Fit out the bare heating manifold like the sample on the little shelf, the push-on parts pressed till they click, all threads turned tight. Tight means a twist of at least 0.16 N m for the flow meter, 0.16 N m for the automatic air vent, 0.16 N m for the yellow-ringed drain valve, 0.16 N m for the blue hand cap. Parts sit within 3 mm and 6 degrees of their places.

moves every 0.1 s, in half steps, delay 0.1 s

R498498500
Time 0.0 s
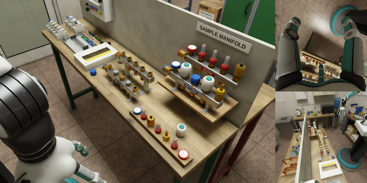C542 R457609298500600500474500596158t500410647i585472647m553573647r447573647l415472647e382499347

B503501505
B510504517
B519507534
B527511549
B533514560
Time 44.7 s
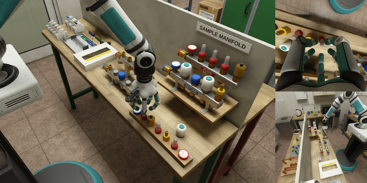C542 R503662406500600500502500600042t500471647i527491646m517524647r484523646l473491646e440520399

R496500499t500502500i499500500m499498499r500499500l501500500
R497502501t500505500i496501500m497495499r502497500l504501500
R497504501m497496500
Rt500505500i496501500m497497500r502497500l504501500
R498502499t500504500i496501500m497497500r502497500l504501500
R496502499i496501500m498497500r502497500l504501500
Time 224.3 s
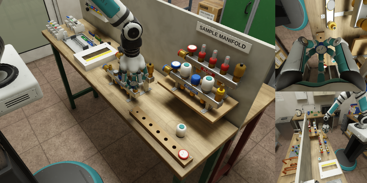C542 R492643425501600500591500460033t500476645i523493645m515520646r485520646l477493645e424508405

R454460583r524469472
R452476589t500526483i463512472m477469472r524469471l536510473
R449490590t500527483
R451502593t500525485i465511475m478471475r523471474l534509476
R451512591t500525484i464511474m477470474r524470473l535510475
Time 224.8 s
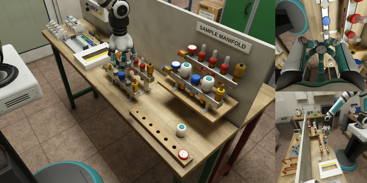C542 R479636448500600500591500459033t500477645i523493645m515520646r485520646l477493645e414504411

R451518591502502501500t500525485i465511475m478471475r523471474l534509476
R450524588t500525484i465511474m477470474r524470473l534509475
R451528586t500527483i463512472m476469472r524469471l536510473
R454534583
R459538576
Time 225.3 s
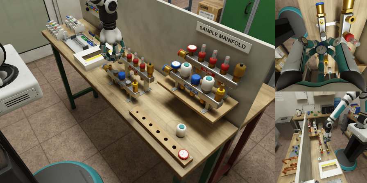C542 R466642473500600500591500459033t500477645i523493645m515520646r485520646l477493645e413507423

R469542555
R481538534
R491528514
R497514501t500521487i469509479m480474479r521474478l530508480
R499504497t500518490i473508483m482477483r519477482l526506485
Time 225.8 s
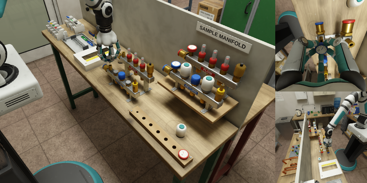C542 R460652484500600500591500459033t500477645i523493645m515520646r485520646l477493645e414513433

hold
Rl526507484
hold
R501500496
R500510496
R497520497
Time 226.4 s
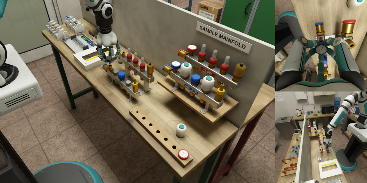C542 R460653484500600500591500459033t500476645i523492646m515520646r485520646l477493645e415514433

R497526497
R499526497
R499528497t500521488i470509481m480476481r521476480l528507482
R500530496
R500530496t500523486i467510477m478473477r523473476l532508479
